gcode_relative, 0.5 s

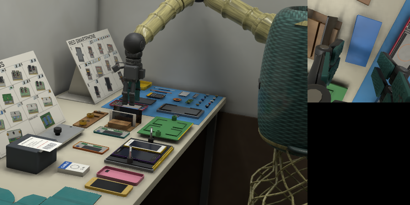R 694 -126 877, 0 0 -100, -11 -99 0, 60. Base. Camera 373 1862 1494, 11 -95 -30, -99 -13 7

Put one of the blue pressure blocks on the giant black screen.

G91 G1 X-0.7 Y-0.6 Z-24.2 A0.1 B0.1 C0.0 S54.2
